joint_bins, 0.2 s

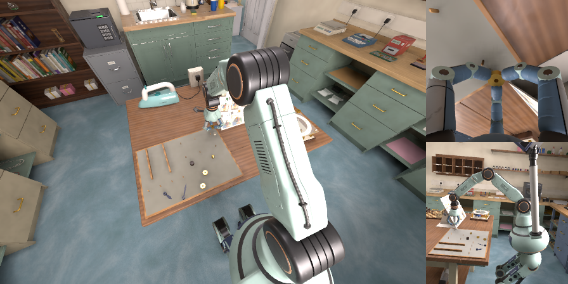R joints 4 38 86 1 46 64, 543 -39 48, 1 0 -100, 37 -93 1, 19, tips 0 -18 131, 14 8 132, -16 9 132. Torso joints 222. Base. Head -24 55. Camera 42 181 679, 52 -23 -82, -41 -91 0

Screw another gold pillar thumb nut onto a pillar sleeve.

134 104 162 131 119 96 8 128 128 128 128 128 128 128 128 128 128 128 128 128 128 128
